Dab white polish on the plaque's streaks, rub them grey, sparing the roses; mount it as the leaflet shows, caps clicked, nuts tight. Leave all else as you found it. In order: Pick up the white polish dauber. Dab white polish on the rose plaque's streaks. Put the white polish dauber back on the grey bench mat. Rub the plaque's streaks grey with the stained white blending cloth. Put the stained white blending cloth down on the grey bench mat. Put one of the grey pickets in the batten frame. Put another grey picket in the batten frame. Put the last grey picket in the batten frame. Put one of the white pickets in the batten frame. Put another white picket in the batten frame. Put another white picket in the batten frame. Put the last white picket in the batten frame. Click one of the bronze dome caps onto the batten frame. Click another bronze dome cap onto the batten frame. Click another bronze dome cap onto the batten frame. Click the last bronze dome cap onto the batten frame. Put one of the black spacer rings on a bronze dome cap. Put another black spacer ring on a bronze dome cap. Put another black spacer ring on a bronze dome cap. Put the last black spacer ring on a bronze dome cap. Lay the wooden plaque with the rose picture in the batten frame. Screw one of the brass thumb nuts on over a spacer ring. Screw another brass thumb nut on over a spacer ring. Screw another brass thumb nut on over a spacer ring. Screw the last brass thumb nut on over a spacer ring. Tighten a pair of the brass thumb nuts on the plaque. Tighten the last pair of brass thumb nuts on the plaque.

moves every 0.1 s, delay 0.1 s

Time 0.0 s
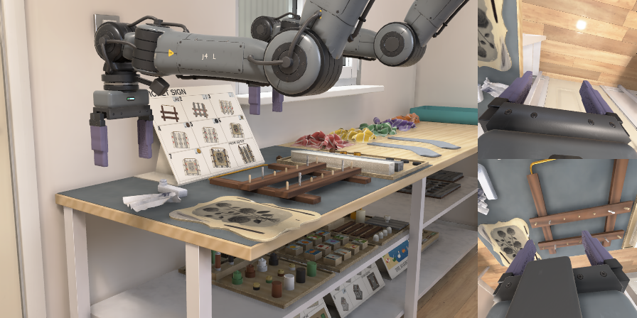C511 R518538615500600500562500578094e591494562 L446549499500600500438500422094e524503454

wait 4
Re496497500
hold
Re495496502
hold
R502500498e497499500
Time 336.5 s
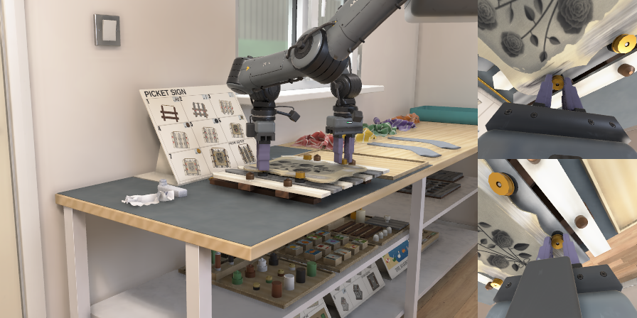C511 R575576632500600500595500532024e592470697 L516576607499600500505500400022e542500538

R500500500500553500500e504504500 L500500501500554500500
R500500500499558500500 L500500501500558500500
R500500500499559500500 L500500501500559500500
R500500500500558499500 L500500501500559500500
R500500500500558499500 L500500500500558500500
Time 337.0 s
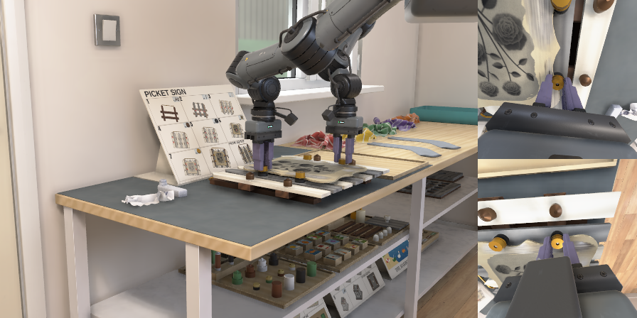C511 R575576632500600499578500438024e595473697 L516576607500600500419500441022e536495537

R500500500500559500500e504504500 L500500500500559500500
R500500500500559500500 L500500500500559500500
R500500500500558500500 L500500501500558500500
R500500500500558500500 L500500501500558501500e491485504
R500500500500558500500 L500500501500558501500
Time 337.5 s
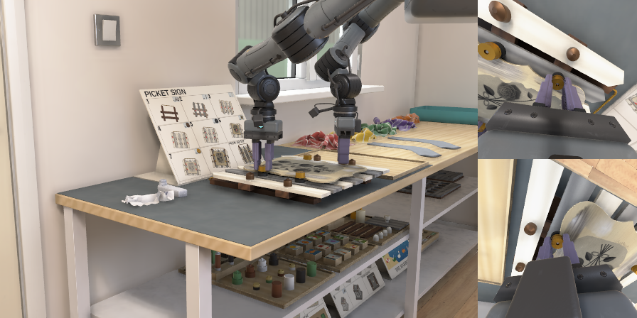C511 R575576632500600500479500402024e598475697 L516576607500600500412500547022e531489538

R500500500500559500500 L500500501500558501500
R500500500500559499500e503504499 L500500501500559501500
R500500500500558499500 L499500501500559500500
R500500500500558500500 L499500501500558500500
R500500500500558500500 L499500501500558501500
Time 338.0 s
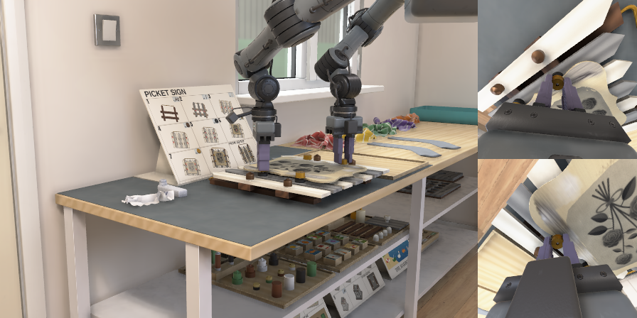C511 R575576632500600500403500476024e601478697 L516576607500600500504500600022e527481540

R500500500500558500500e503503499 L499500501501558501500
R500500500500559500500 L499500501501558500500
R501500500500559499500 L499500501500558500500
R501500500500559499500 L500500501500558501500
R501500500500558500500 L500500501500558501500
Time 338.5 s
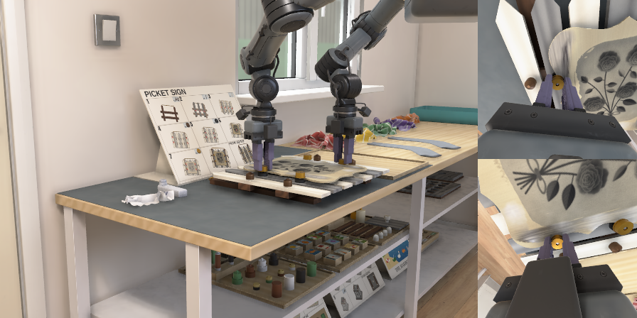C511 R575576632500600500436500577022e604480696 L516576607500600500591500541022e525474543

R501500500500557500512e503502500 L500500501500557500512
R501500500500548499500 L500500501500549500500
R501500500500534499500 L500500501501535500500
R501500500500506500500 L500500501501506500500
R500500500500478500500 L500500501500477500500
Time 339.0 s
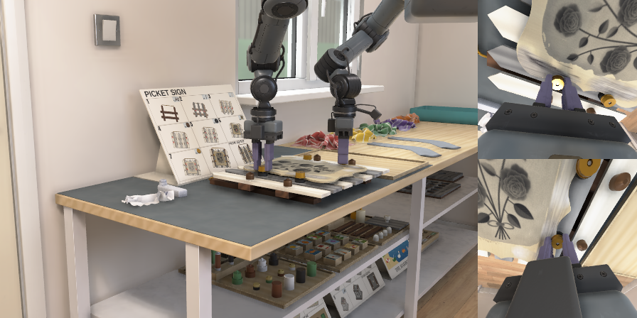C511 R575576632501600500523500597028e606482696 L516576607500600500587500450023e523466546

R499500500500457500500 L500500501500456500500
R499500500499446500500 L500500500500445500500
R500500500499443500500 L500500499500442500500
R500500501500442500500e494494502 L500500500500442500500
R500500500500441501500 L500500500500442500500
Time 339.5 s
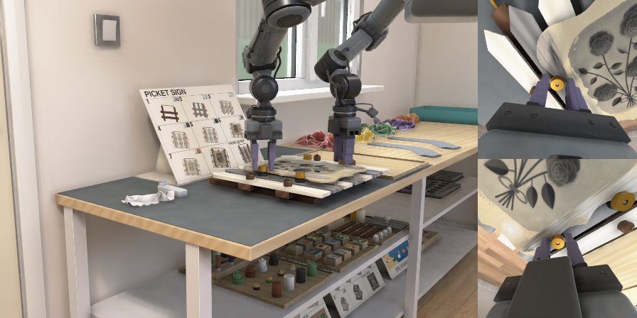C511 R575576632500600499448501586034e605481696 L516576607500600500596500527034e524473543

R500500500500442501500 L499500500499442500500
R501500500500442500500 L500501500499441500500
R500500500500442500500e492495501 L501500500500441500500
R499500500500441500500 L500500500500442500500
R499500500500441500500 L499500500500442500500
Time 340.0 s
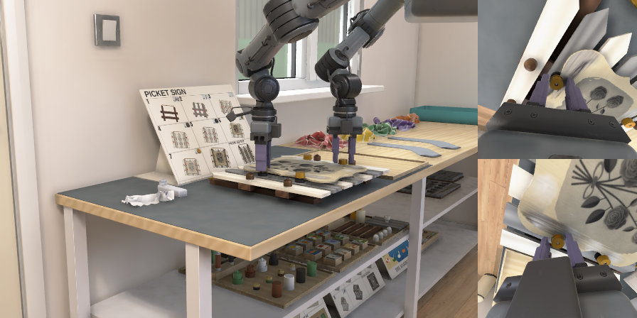C511 R575576632500600500400500491034e602478697 L516576608500600500517500598034e527481540

R501500500500442500500 L500500501500442500500
R501500500500442500500 L501500500500442500500
R500499499500442500500e493494502 L501500500500441500500
R500500500499442500500 L500500500500441500500
R500500500499442500500 L499501500500442500500
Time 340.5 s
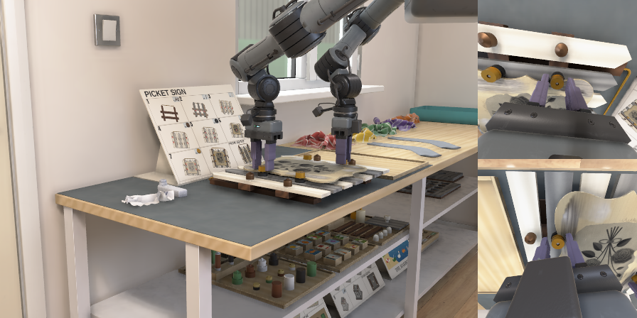C511 R575576632500600500464500407034e598476697 L516576608500600500419500559034e531488538

R500500501500442501500 L500501500500442500500
R499500500500441501500e493494500 L501500500499442500500
R500500500500441500500 L500500500500442500500
R500499500500442500500 L500500500500441500500
R501500500500442500500 L500500499500441500500
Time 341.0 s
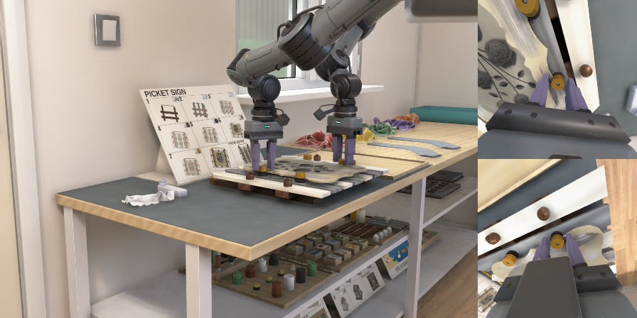C511 R575576632500600500568500427034e595473697 L516576608500600500412500453034e535494538

R500500500500442500500 L501500500500442500500
R499500500500443500478e491493500 L500500500500444500478
R500500499500451500500 L500500500500451500500
R500500500500463500500 L500500500500463500500
R501500500500479500500 L500500500500480500500
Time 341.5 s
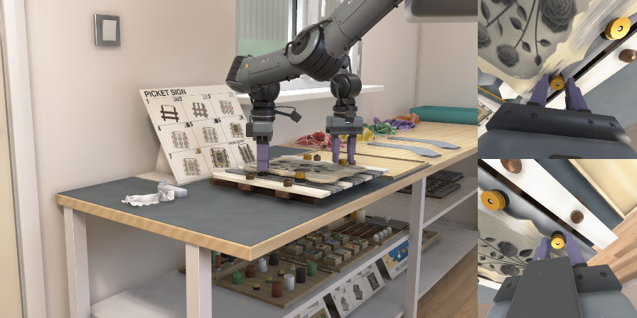C511 R575576632500600500597500523034e591470697 L516576607500600500498500400034e541499538

L500500501500493501500
hold
hold
R500500500
hold
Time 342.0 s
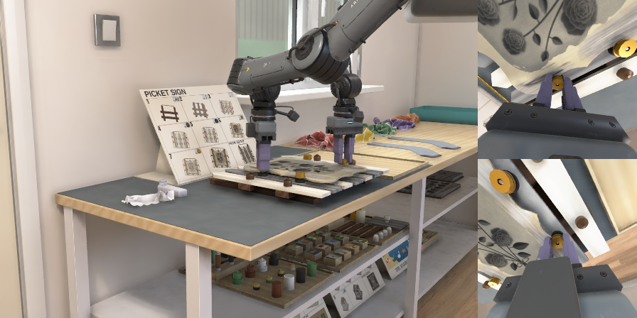C511 R575576632500600500591500540023e591470697 L516576607500600500517500401022e543501538

L500500501
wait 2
R500500500499515500500 L500500501500515500500
R500500500499531500500 L500500501500531500500
R500500500500543499500 L500500501500544500500
R500500500500552499500 L500500501500553500500
R500500500500556500500e504504500 L500500501500558500500
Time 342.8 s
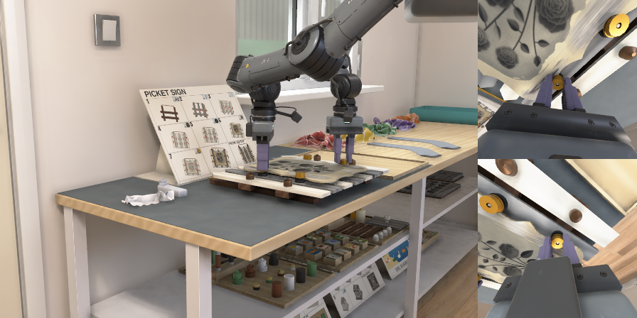C511 R575576632500600500600500500023e593471697 L516576607499600500476500403022e540498538

R500500500500557500500 L500500501500558500500e486486501
R501500500500557500500 L500500501500558500500
R501500500500557500500 L500500501500558500500
R501500500500557500500 L500500501500558500500
R501500500500557500500 L500500501500558500500
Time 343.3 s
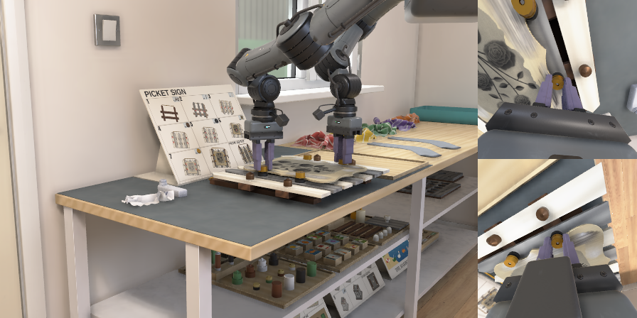C511 R575576632500600500547500412023e596474697 L516576607500600500403500476022e534492538

R501499500500557499500 L500500501500558500500
R501499500500557499500e502503499 L500500501500559500500
R501499500500557500500 L500500501500558500500
R501499500500557500500 L500500501500557500500
R501499500500557499500 L500499501500558501500
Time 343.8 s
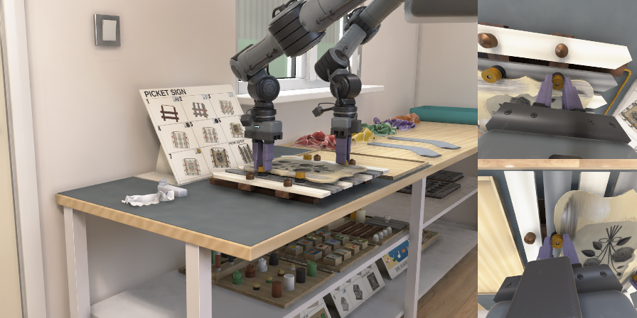C511 R575576632500600500444500417023e600476697 L516576607500600500434500575022e530486539

R501499500500557499500 L500499501500558501500
R500499500500557500500e503503499 L500499501500557500500
R500499500500557500500 L500499501500557500500
R500499500500557500500 L500499501500557500500
R500499500500555500500 L500499501500555500500
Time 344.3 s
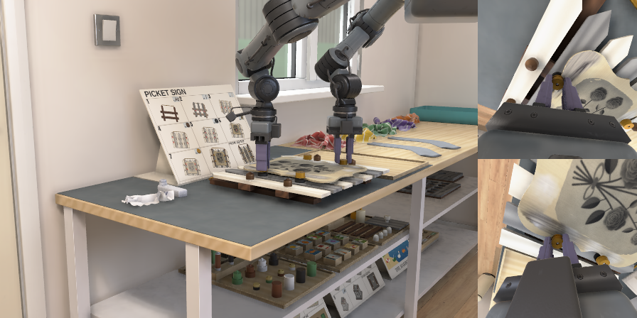C511 R575576632500600500401500512022e602478697 L516576607500600500536500593022e526479541

R500499500500545500500 L500499501500545500500
R500499500500534500500 L500499501500534500500
R500499500500528500500e499500500 L500499501500528500500
R500499500500527499500 L500499501500527500500
R500499500500528499500 L500499501500528500500
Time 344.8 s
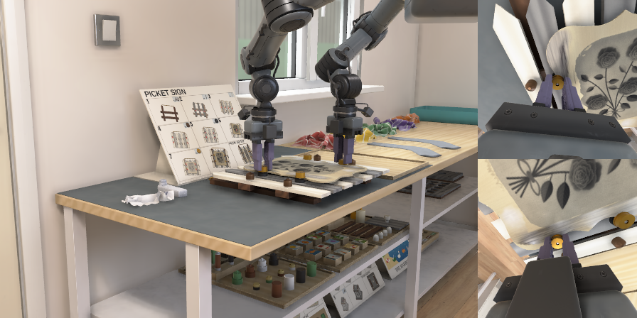C511 R575576632500600500438500579022e604480696 L516576607500600500592500540022e525474543

R500499500500527500500 L500499501500527500500
R500500501500490500500 L500500500500490500500
hold
hold
hold
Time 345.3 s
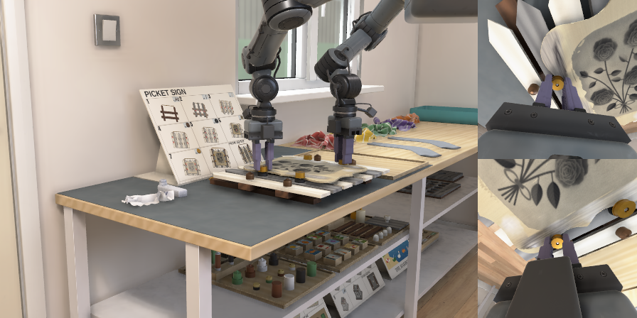C511 R575576632500600500449501586023e605481696 L516576608500600500596500528023e524473543

hold
L500500499500510500500
L500500499500521500500
L500500500500525500500
L500500501500523500500
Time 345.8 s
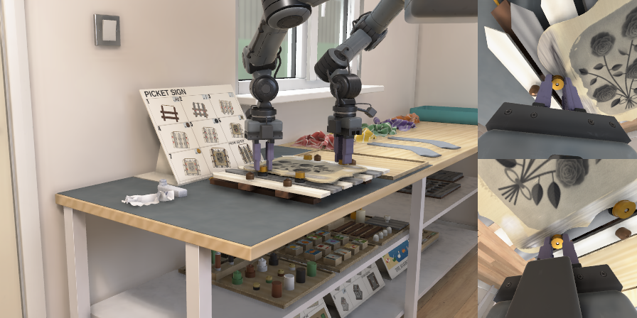C511 R575576632500600500449501586022e604481696 L516576607500600500599500514024e524472543

L500500500500514500500
hold
hold
R500500501500511500500
R500500501500523500500
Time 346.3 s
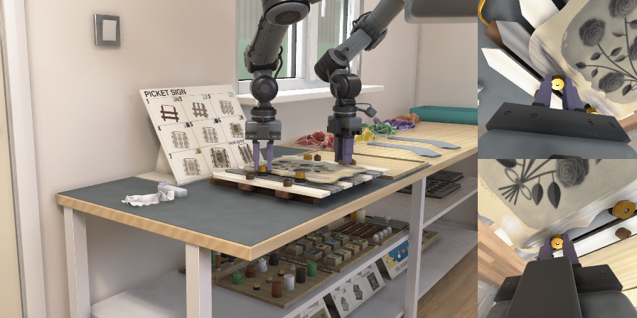C511 R575576632500600500448501586022e604481696 L516576607500600500600500493024e524470544

R499500501500529500500
R500500500500491500500
hold
hold
hold
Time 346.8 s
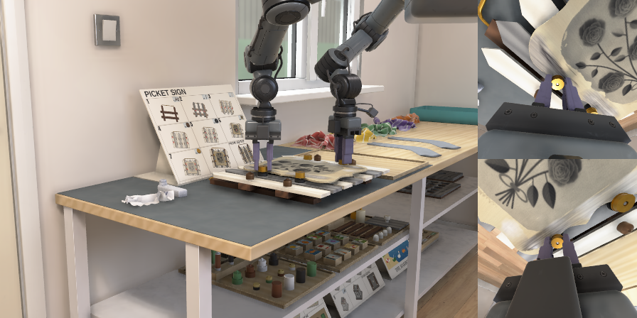C511 R575576632500600499456501590023e605481696 L516576607500600500600500493024e524470544

hold
R500500500500510500500
R500500500500520500500
R500500500500525500500
R500500500500523500500
R500500500500514500500
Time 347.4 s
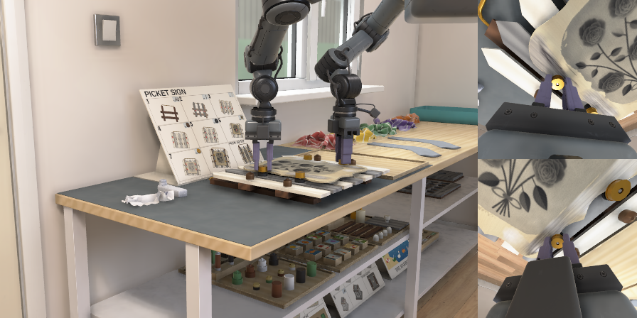C511 R575576632500600499478501597024e606482696 L516576607500600500600500493024e524470544

hold
hold
R500500500500501500510 L500500500500500500510
hold
hold
hold
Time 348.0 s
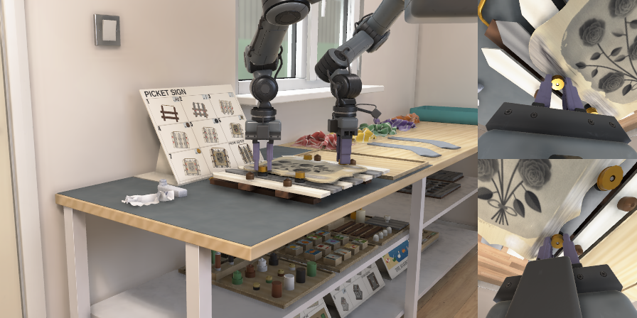C511 R575576632500600500490500599024e606482696 L516576607500600500600500493024e524470544

hold
hold
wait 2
R500492501 L500493500
R500483501500500500536 L500483500500500500536
R499471501e491487505 L500471500
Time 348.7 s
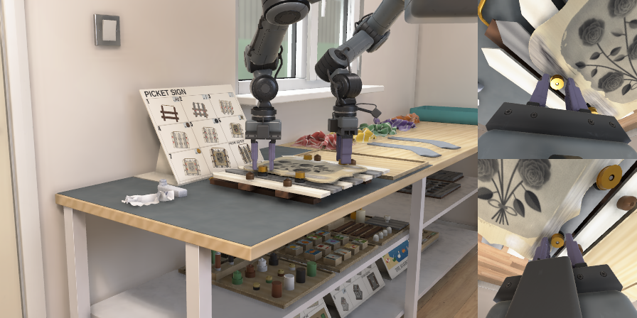C511 R575574632500600499490501600034e606482696 L516575607500600500600500493034e523469544

R499461501e484477508 L503462498
R498453506e482466510 L508456494
R497451511e486459512 L515455489e486471484
R496456517e496456513 L524460483e487463485
R495463521e506457512 L531467478e490462486
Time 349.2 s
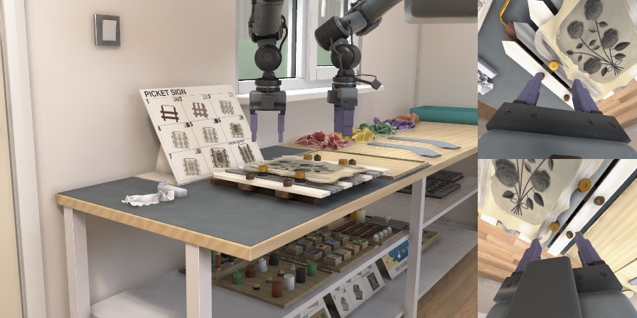C511 R574553635500600499490501600070e600467701 L520554605500600500600500493067e516457537

R495475519e510467509 L534475476e493467489
R496486514e509480505 L533483477e495478490
R498494507 L525490482e497491491
R499498502 L517494488e498497496
L508498494
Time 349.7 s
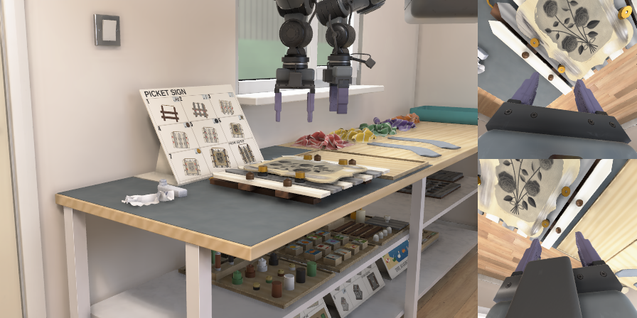C511 R572540643500600499490501600070e604452705 L536541593499600500600501493070e512443531

L502500498
hold
hold
hold
hold
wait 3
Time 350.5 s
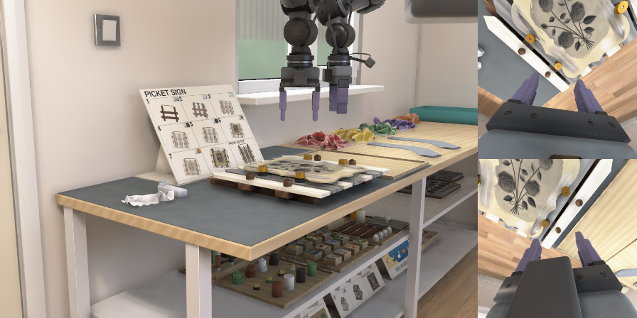C511 R572540643500600499490501600070e604452705 L538540592500600500600500493070e512443530

hold
hold
hold
hold
hold
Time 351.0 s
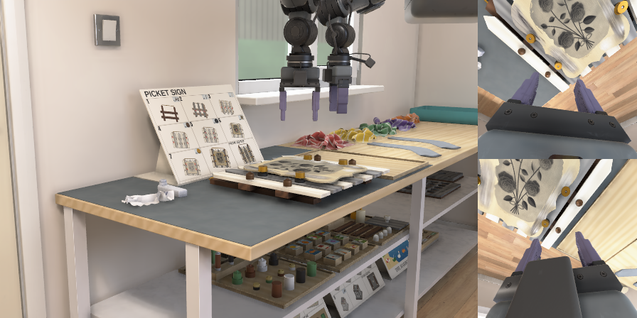C511 R572540643500600499490501600070e604452705 L538540592500600500600500493070e512443530

hold
hold
hold
hold
hold
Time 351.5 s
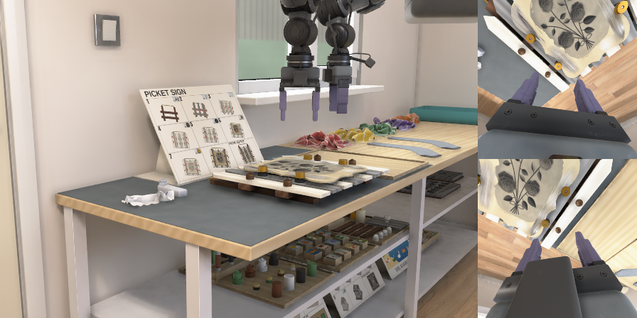C511 R572540643500600499490501600070e604452705 L538540592500600500600500493070e512443530

done
